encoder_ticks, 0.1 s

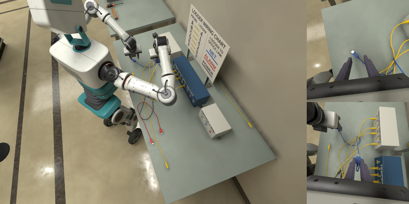R joints 114 86 -96 128 -76 80 -5, 383 -291 181, 26 29 -92, 74 -67 0, 16. L joints 116 -15 -118 93 -77 76 145, 397 -40 67, 28 29 -92, 72 -69 0, 45. Torso joints 358. Base. Camera -229 -737 973, 35 32 -88, 57 -82 -7
3346,3029,952,3500,1187,2957,1989,16,3373,1883,711,3104,1170,2915,3696,45,358,0,0,2048

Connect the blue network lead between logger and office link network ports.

3348,3027,954,3499,1190,2960,1990,0,3334,1890,684,3068,1178,2922,3751,45,356,0,0,2048
